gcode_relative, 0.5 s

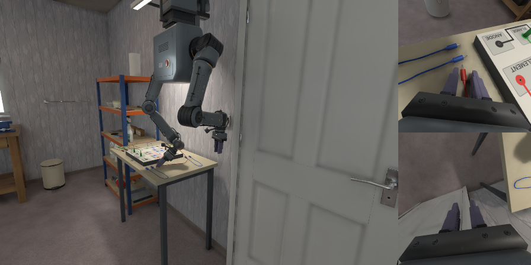R 218 -118 989, -4 3 -100, 4 100 3, 25. L -26 271 820, -66 29 -70, 40 92 0, 30. Base. Camera -548 -1063 1355, 54 82 -20, 84 -55 2

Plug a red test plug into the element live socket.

T2 G91 G1 X0.0 Y0.0 Z0.0 A0.0 B0.0 C0.0 S0.0
